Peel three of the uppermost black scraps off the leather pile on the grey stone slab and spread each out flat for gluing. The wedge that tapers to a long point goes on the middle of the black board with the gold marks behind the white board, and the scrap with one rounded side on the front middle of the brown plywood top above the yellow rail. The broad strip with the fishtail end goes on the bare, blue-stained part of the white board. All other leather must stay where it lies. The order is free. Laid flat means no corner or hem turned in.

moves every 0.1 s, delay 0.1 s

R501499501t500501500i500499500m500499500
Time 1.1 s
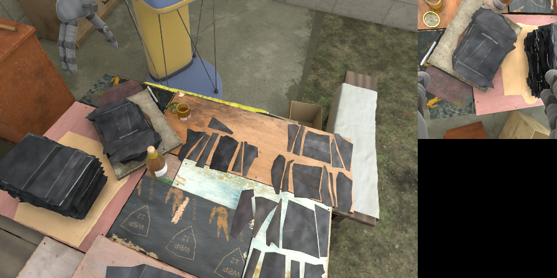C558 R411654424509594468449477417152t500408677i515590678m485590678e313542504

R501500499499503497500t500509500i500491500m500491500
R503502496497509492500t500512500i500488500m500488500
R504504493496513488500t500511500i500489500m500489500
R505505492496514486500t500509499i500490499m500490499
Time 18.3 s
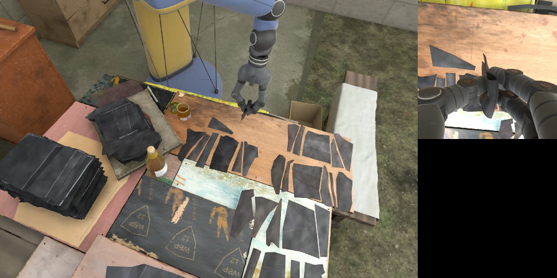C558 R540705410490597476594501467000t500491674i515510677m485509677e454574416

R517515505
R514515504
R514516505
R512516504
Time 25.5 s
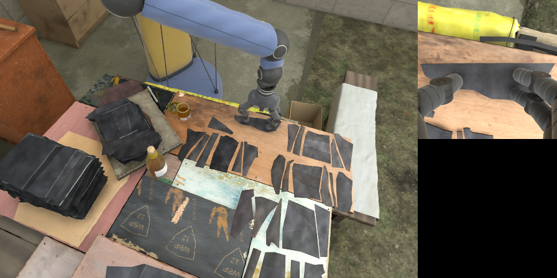C558 R550728412500600500597500476069t500454677i515545678m485545678e451593410

R491500488500507501500m500501500
R491500488500507501500
R491500488500506501500
R494500492500504501500
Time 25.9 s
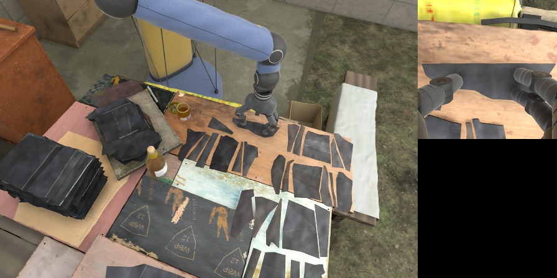C558 R546728406500600500594500467070t500454677i515546678m485546678e448593410

hold
Ri500499500
hold
hold
R500497501e503499500
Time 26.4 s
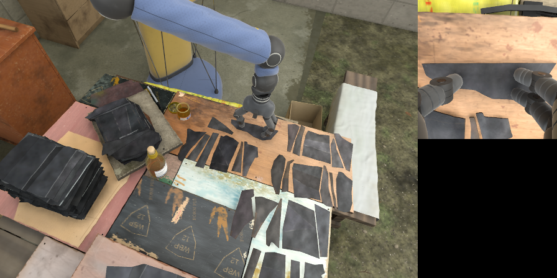C558 R546728405500600500594501465069t500454677i515546678m485546678e448593410

R500491501m500499500e503493500
R500484501e503487500
R500478502m500499500e502482500
R500473502e501479500
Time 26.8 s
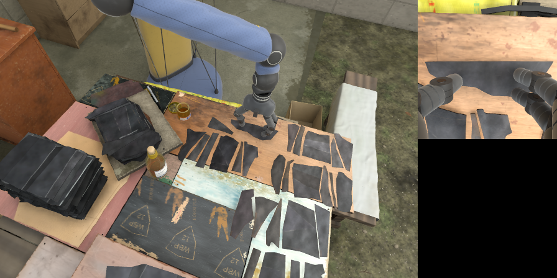C558 R545724404499600501594501465069t500454677i515545678m485545678e448587410

R500469501e500477500
R500472501e500478500
R500477501e501481500
R500480501e502483500
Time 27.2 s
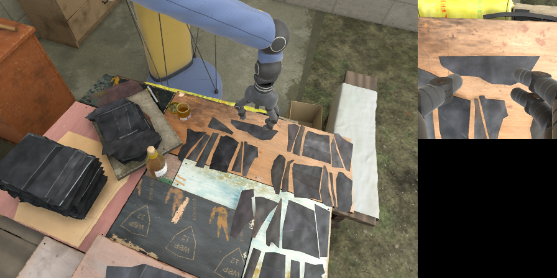C558 R545712405499600501594501465069t500454677i515545678m485545678e448577410

R500480501e501484499
R500478501e501483499
R500475501e501480500
R501478502e502482500
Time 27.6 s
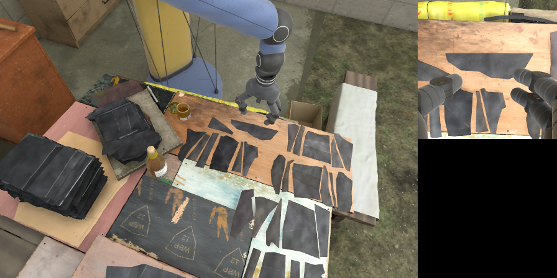C558 R545704404499600501594501465069t500454677i515545678m485545678e448568410

R501480502e502484500
R500482501e501485499
R500478501e501482499
R500476501e501480499
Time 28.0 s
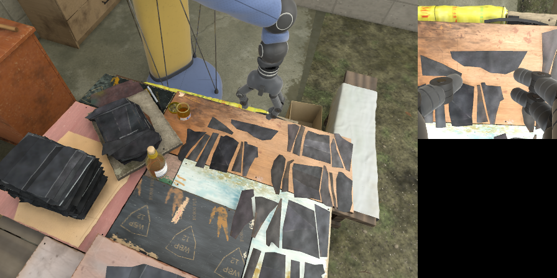C558 R545696405499600501594501465069t500454677i515545678m485545678e448560410

R500475502e501480500
R500478502e501482500
R500483501e502486499
R500489501e503490499
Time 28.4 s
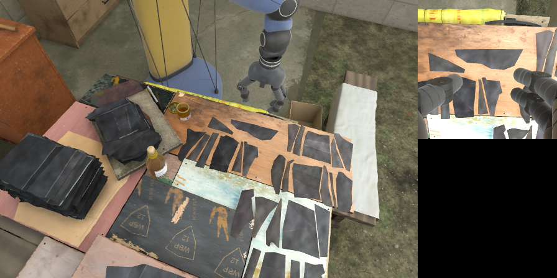C558 R545687405499600501594501465069t500454677i515545678m485545678e448552410

hold
hold
hold
hold
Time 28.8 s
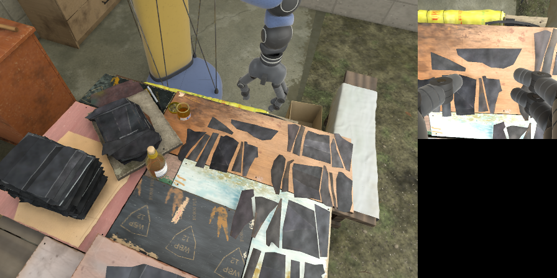C558 R545686405499600501594501465069t500454677i515545678m485545678e448550410

hold
R489499502498498500500t500495500i500505500m500505500
R475500502495495500500
R460500502492492500500i500504500m500504500
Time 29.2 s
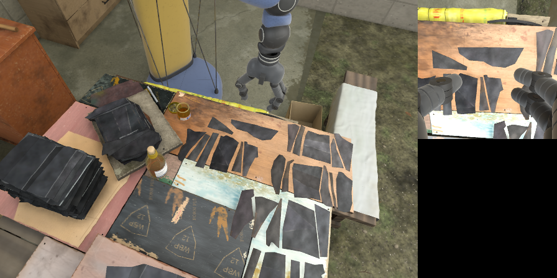C558 R541686405499600497595500468075t500451677i515548678m485548678e444549409

R450501503490491500500
R444502504490490501500e449507494
R443502503489489501500e449509496
R442502503489489502500e445515497
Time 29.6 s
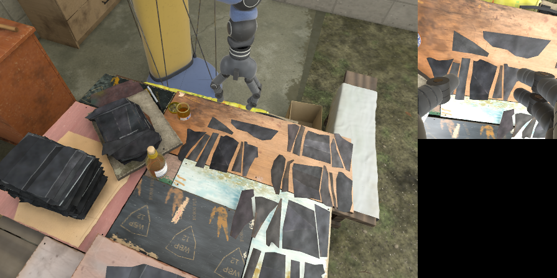C558 R518687405501598483598496482078t500449677i515549678m485549678e424550407

R443502503489489501500e442520499
R442502503489489501500
R443502503489489501500
R443503504489489502500
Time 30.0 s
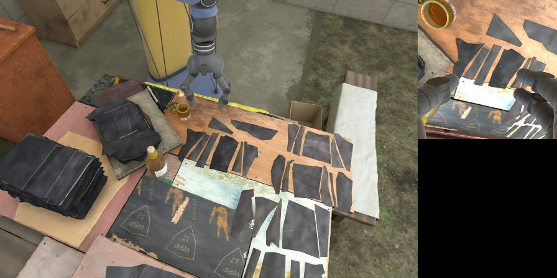C558 R495688405504595468600495499078t500449677i515549678m485549678e399556408

R443503503489489502500
R445503501489490501500e433513517
R446503499490490501500
R451503497492491501500
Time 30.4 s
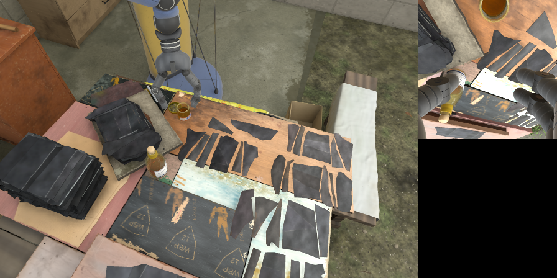C558 R471690404509589455599498516078t500449677i515549678m485549678e372561415

R455505494494492501500
R457505489498493501500
R458506485504495502500
R459506482509496503500e443524539
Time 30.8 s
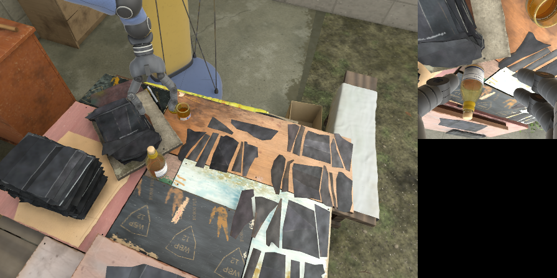C558 R453693400512588454597500526078t500449677i515549678m485549678e343571429

R461507479510496503500e454522533
R461507476510497503500e465516528
R462507474510497503500
R465510476511497503500
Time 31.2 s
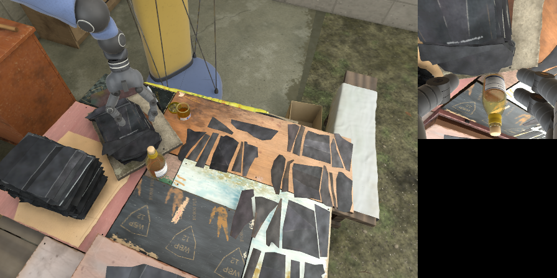C558 R437696390510594468595500531078t500449677i515549678m485549678e328577441

R469514478510497502500
R477517484509497502500
R487520491507497503500
R496516497505498502500
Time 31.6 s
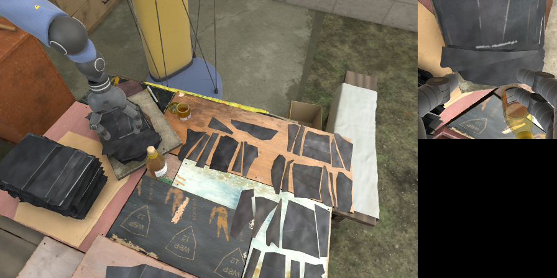C558 R426704383509598482594498535078t500449677i515549678m485549678e328578441

R500507500
hold
R500498502
hold
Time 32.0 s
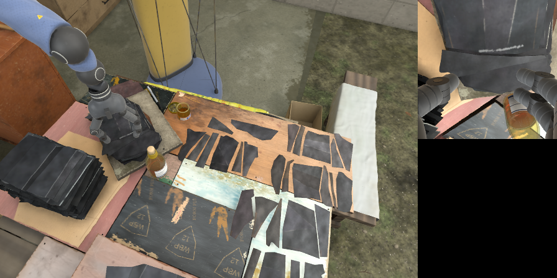C558 R426707383508598484593498536078t500449677i515549678m485549678e329578440

hold
R499508500
R498517500501500500500
R497518500501500499500
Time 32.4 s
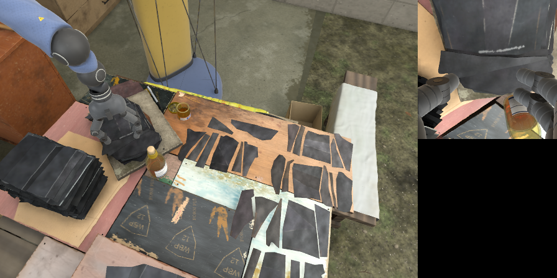C558 R426711382508599485593498536078t500449677i515549678m485549678e331579439

R499514501
R499511501
R500509501
R500509501
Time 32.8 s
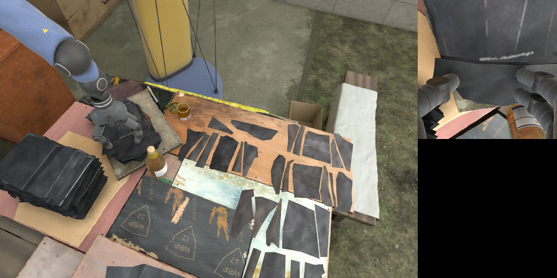C558 R425717382509599485593497536078t500449677i515550678m485549678e332580438

R501509501
hold
hold
R499504501
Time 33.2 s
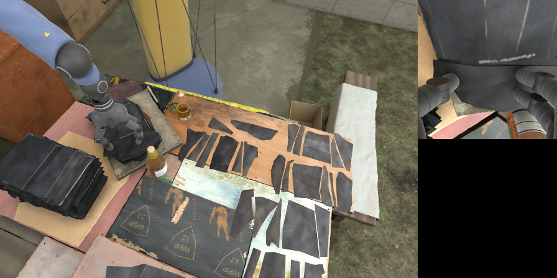C558 R426718382510598486593496536078t500449676i515549677m485549678e332580437

Ri500501501
hold
R499503501500500500500i500502502
R499504501500500498500t500504500i500496501m500496500
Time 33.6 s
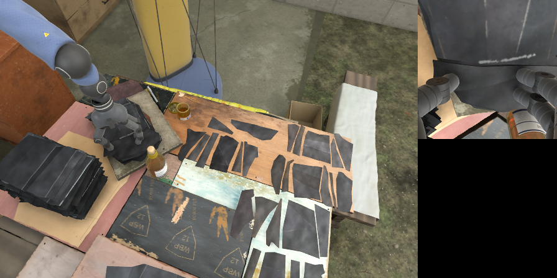C558 R426718382511599486593495536078t500449676i515549677m485549678e332580438

Rt500512500i500488501m500488500
hold
Rt500500501i500500501m500488500
Rt500507499i500494499m500497499
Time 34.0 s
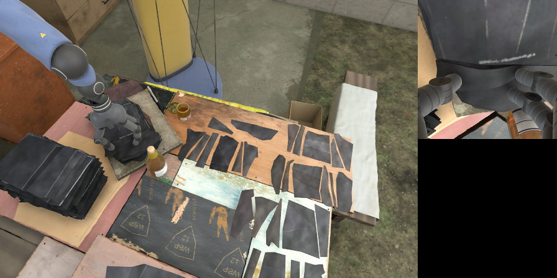C558 R426718382512598487593493536068t500453677i515548678m485538678e331580439

Rt500519496i500484498m500490497
Rt500531492i500475496m500484495
R500503502t500532492i500473496m500482496
Rt500527492i500474495m500484496
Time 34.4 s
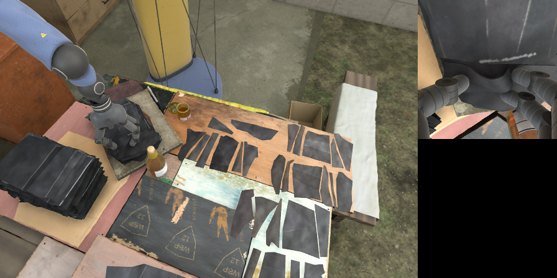C558 R426718382512598486593494536031t500475672i515533675m485524674e331580438

Rt500516497i500481497m500487498
Rt500505501i500488499m500493500
Rt500498504i500495502m500498502
R499501502500499500500t500495505i500499503m500501503
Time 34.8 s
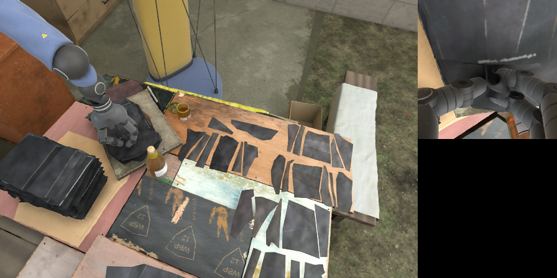C558 R426719382512598486593494536008t500487670i515520674m485514674e331581438

Rt500494504i500500502m500502502
Rt500494504i500501502m500502502
Rt500496503i500500502m500500501
R499502502499501503500t500504499i500493499m500493498
R500501502498501505500t500514494i500485496m500484494
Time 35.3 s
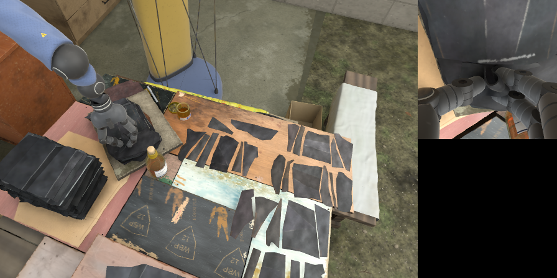C558 R426718382512598486593493536010t500486673i515520676m485517677e331580438

R500501502498501505500t500519491i500481493m500481492
R499500502i500483494
R499498502t500515493i500487496m500486494
R499496502
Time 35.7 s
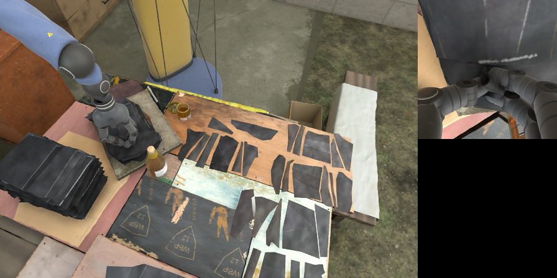C558 R426718382507599484594499535000t500492671i515511673m485509674e333580437

R500494502t500515493m500486494
R500492502t500515493i500487495m500486495
R501486502496500500500
R500479502492500500500t500516492i500486495m500485494
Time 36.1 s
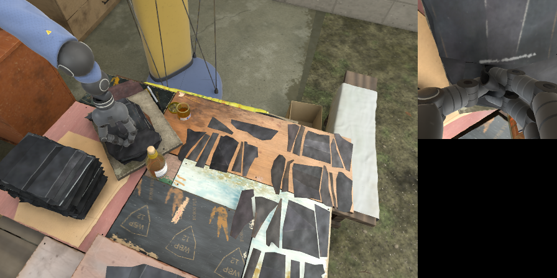C558 R426716382507598484594499535000t500492672i515510675m485507675e331580438

R500473503488500500500t500517491
R501471503487500500500i500485494m500485493
R501473503488500500500
R500478502490500500500t500518491
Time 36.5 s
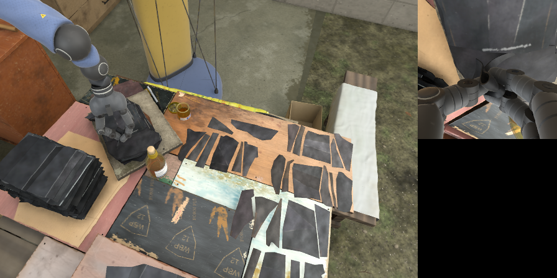C558 R426705383507594468594505535000t500492672i515510675m485506675e324580445

R500486502494500500500
hold
Ri500484493m500485493
hold
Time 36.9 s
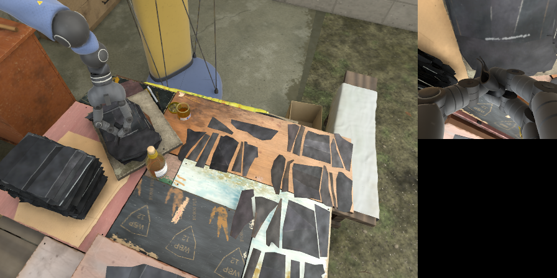C558 R426701383507592461594507535000t500493672i515510675m485506675e322580446

hold
Rt500518490
hold
R507496504499500499500t500514493i500488495m500488495
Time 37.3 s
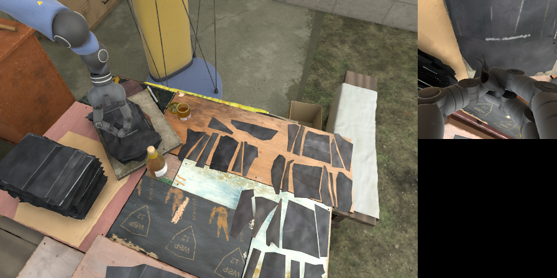C558 R425701383507592461594507535000t500493672i515510675m485506675e322580447

R517493508497502498500t500510496i500490497m500491497
R530488513496504498500t500508497i500492497m500493497
R542485518495505497500t500507498i500493498m500494498
R549482520494506497500t500506498i500494498m500495498e535492468
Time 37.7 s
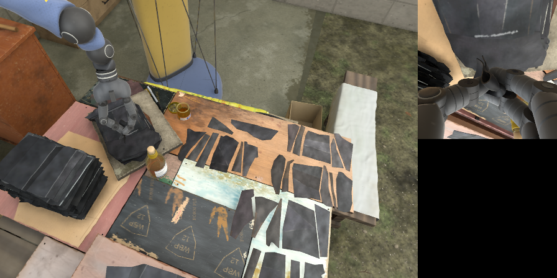C558 R434698386508590458595506531000t500492673i515510676m485505676e328580441

R551481521494506497500t500505498e543490465
R552481518494507496500t500505498i500494498e550489463
R553483514493507495500m500495498e557490461
R553485503494507496500t500504498e563489462
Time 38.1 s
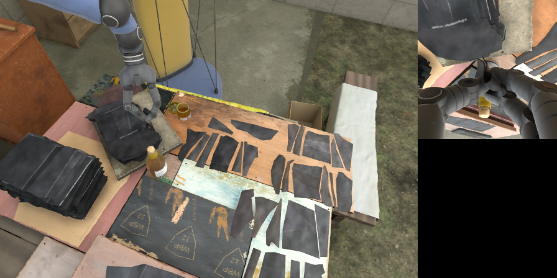C558 R455691393509585449598503521000t500492674i515511677m485506676e350575425

R553487491495507498500i500495498m500496498
R550491478497507499500t500504499
R544498468499507499500e553495479
R538499460500506499500e543497484
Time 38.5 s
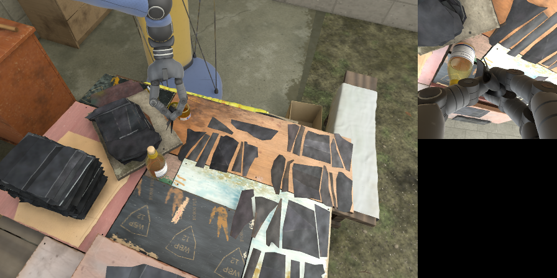C558 R476687387506582443599501511000t500492674i515511677m485506676e377571412

R534500455500505500500e538498488
R530502454499505500500
R529502451499505500500
R524504449500505499500e526506494
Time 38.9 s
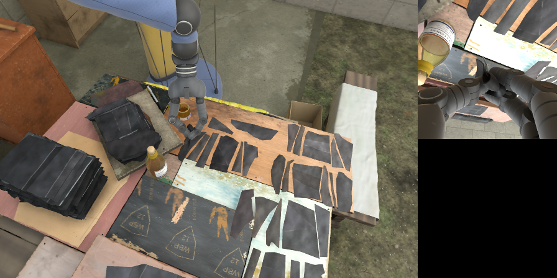C558 R490689368501582443600501503000t500492674i515511677m485506677e393571408

R518506448501504498500e517507497
R510508447503503494500e501511499
R504509446506501490500e487512502
R497510445508499487500e478514503
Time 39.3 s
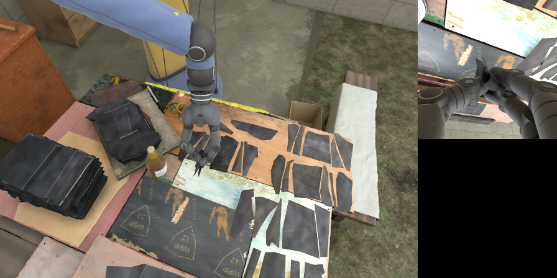C558 R498692346501584446600496497000t500492674i515511677m485506677e397573407

R492511445509498486500e478515505
R488512445509499486500e484517503
R487513447508499486500
R486515451508499486500
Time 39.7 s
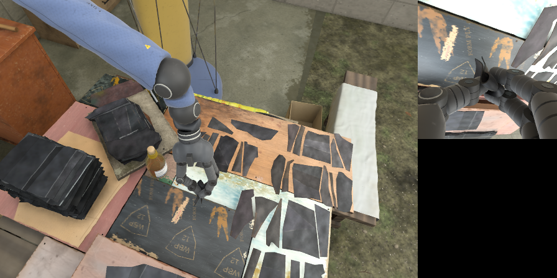C558 R496698323517589459598479496000t500492674i515511677m485506677e392579408

R483519458508499487500
R484520472506499489500
R486520487504499491500e499518501
R490514497502500494500e499514500
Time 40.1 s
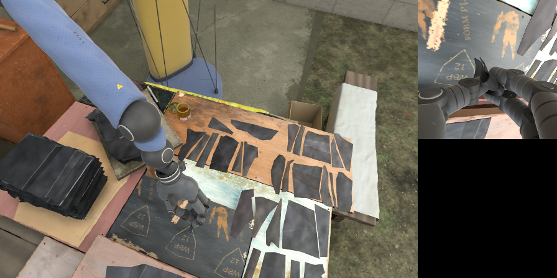C558 R491707308532590469593464493000t500492674i515511677m485506677e392587408

R494506501501500497500
R498499502
hold
hold
